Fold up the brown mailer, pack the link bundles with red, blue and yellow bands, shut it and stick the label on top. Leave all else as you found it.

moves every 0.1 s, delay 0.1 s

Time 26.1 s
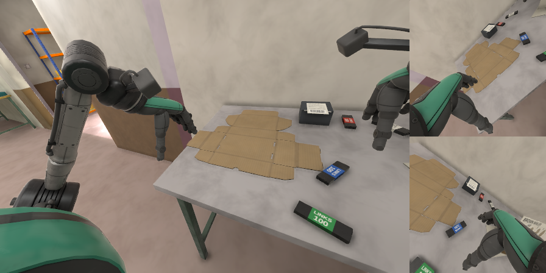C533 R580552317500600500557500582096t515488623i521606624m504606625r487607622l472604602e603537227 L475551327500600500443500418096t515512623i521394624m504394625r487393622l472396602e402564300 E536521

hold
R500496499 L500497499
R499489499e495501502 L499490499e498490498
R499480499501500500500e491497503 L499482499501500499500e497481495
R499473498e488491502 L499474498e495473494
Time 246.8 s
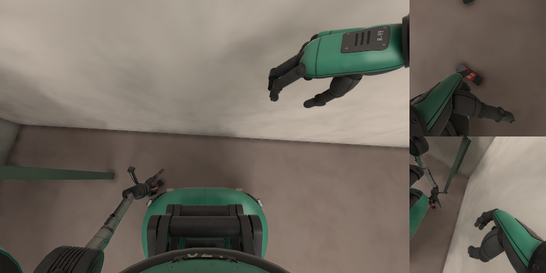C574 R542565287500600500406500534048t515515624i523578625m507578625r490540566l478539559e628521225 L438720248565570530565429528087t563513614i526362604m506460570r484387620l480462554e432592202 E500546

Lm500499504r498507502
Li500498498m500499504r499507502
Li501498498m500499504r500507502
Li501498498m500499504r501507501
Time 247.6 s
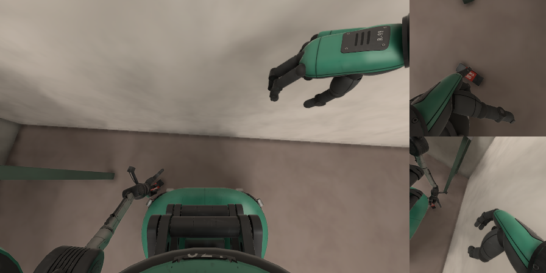C574 R542565287500600500406500534048t515515624i523578625m507578625r490540566l478539559e628521225 L438720248565570529565429527091t563513614i526357598m505457583r483410625l480462555e432592203 E500546

L500501500502514499500m500495508r502514499
L501501500502515499500m500495508r502514498
L501500501501515499500m500494508r502514498
L501500501501514498500m500493507r502513497
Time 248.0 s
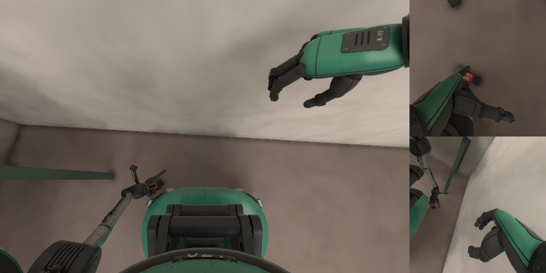C574 R542565287500600500406500534048t515515624i523578625m507578625r490540566l478539559e628521225 L438720247570569518568428512096t563513614i527354594m505451594r485429623l480462554e429592206 E500546

L500500500501509499500m500493507r502513496
Li500501501m500492507r502513495
Lm500492506r501512494
L500500500i500501501m500491506r501512494
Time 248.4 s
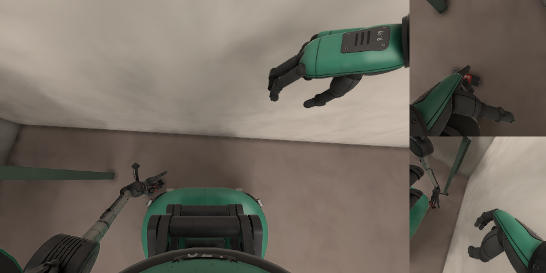C574 R542565287500600500406500534048t515515624i523578625m507578625r490540566l478539559e628521225 L438720247572568511568427505096t563513614i527354594m505443602r488444619l480462554e429592207 E500546

Li500502502m500490506r502511493
Lm500490505r502511492
Lm500489505r501510492
Lm500489504r501509491
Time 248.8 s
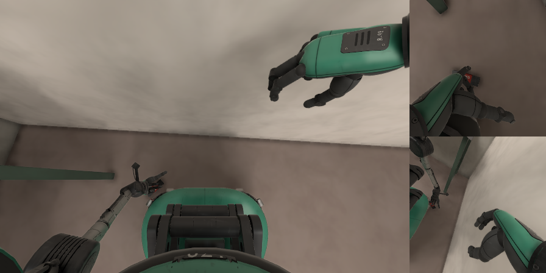C574 R542565287500600500406500534048t515515624i523578625m507578625r490540566l478539559e628521225 L438720247572568511568427505096t563513614i527357597m505430610r490459610l480462554e429592207 E500546

Lm500489503r501509491
Lm499488503r501508490
Lm499488502r501507490
Lm500488501r501507490
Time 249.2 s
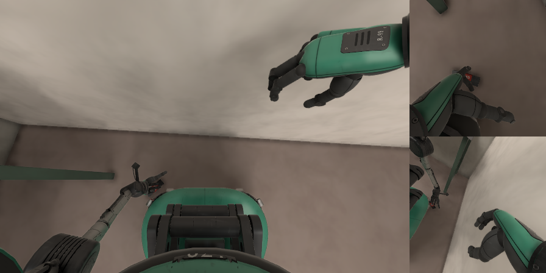C574 R542565287500600500406500534048t515515624i523578625m507578625r490540566l478539559e628521225 L438720247572568511568427505096t563513614i527357597m505416615r491471598l480462554e429592207 E500546

Lm500487500r501504491
Lm500487500r501502493
Lm500487499r500500495
Lm500487498r500500495
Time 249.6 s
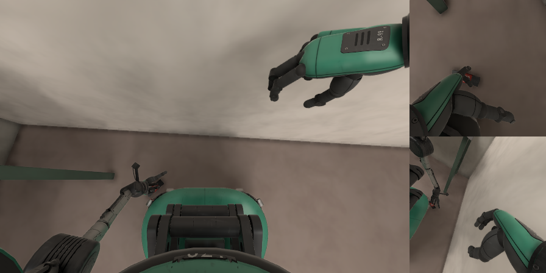C574 R542565287500600500406500534048t515515624i523578625m507578625r490540566l478539559e628521225 L438720247572568511568427505096t563513614i527357597m505399616r492477586l480462555e429592207 E500546

Lm500489498r500500496
Lm500492499r500499496
Lm500494500r500499496
Lm500495500r500499496
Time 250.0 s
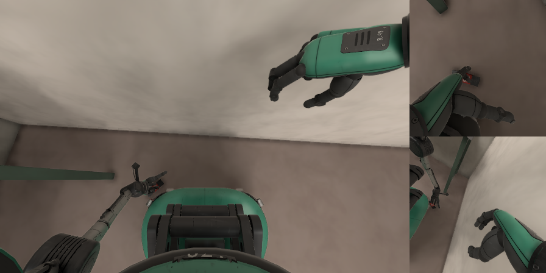C574 R542565287500600500406500534048t515515624i523578625m507578625r490540566l478539559e628521225 L438720247572568511568427505096t563513614i527357597m505384614r492477580l480462554e429592207 E500546

Lm500495500r500499496
Lm500495500r500499496
Lm500496500r500498496
Lm500496500r500498497
Lm500496500r499498497
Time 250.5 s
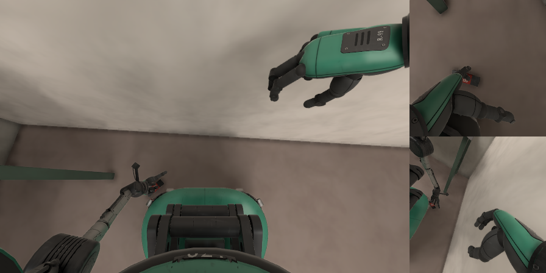C574 R542565287500600500406500534048t515515624i523578625m507578625r490540566l478539559e628521225 L438720247572568511568427505096t563513614i527357597m504374614r492473572l480462554e429592207 E500546

Lm500496500r499498497
Lm500496499r499498497
Lm500495499r500498497
Lm500495499r500498497
Lm500496499r500498497
Lm500496499r500498497
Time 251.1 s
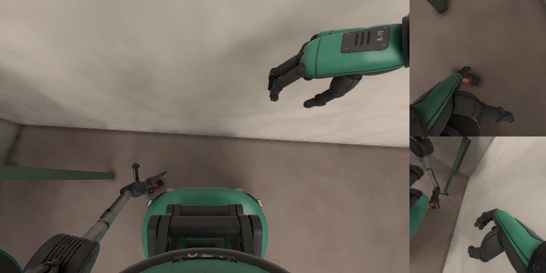C574 R542565287500600500406500534048t515515624i523578625m507578625r490540566l478539559e628521225 L438720247572568511568427505096t563513614i527357597m504364613r491469565l480462554e429592207 E500546

Lm500496499r500498497
Lm500496498r500497497
Lm500496498r500497497
Lm500496498r499497497
Lm500496498r499497498
Lm500496498r499497498
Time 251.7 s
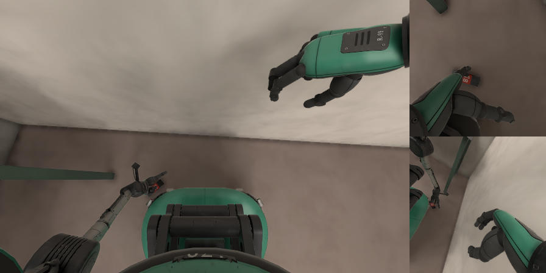C574 R542565287500600500406500534048t515515624i523578625m507578625r490540566l478539559e628521225 L438720247572568511568427505096t563513614i527357597m504358610r491465561l479462554e429592207 E500546

Lm500497498
Lm500497498
Lm500497498
Lm500497498
Lm500497498
L500500500m500497498
L501503499m500497498r500500499
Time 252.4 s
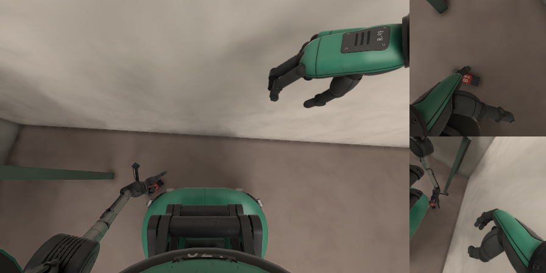C574 R542565287500600500406500534048t515515624i523578625m507578625r490540566l478539559e628521225 L438720247572568511568427505096t563513614i527357597m504350605r490463559l479462554e429592207 E500546

L501506499501500501500m500497497
L501507499m500498498
L501507499501500502500
L502508499501500501500
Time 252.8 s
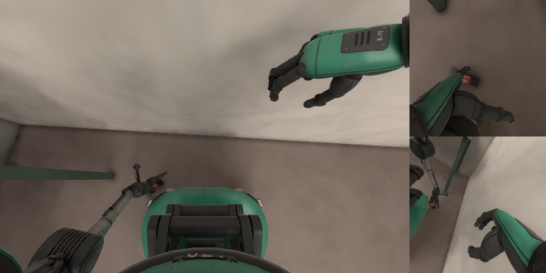C574 R542565287500600500406500534048t515515624i523578625m507578625r490540566l478539559e628521225 L439723247571569512569428504096t563513614i527357597m504347602r490463559l479462554e431593211 E500546

L501508499502500501500
L499508500502500501500
L501507498501500502500
L502505498
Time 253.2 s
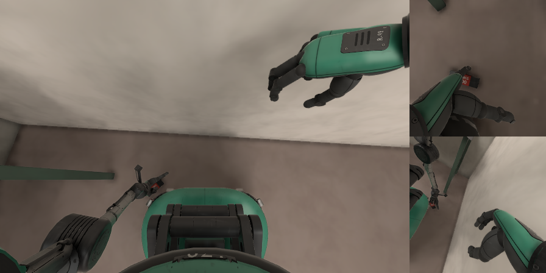C574 R542565287500600500406500534048t515515624i523578625m507578625r490540566l478539559e628521225 L439726247570570514570429502096t563513614i527357597m504346602r490463559l479462554e434594219 E500546

L502502496
L502501498
L502500498
L501499499
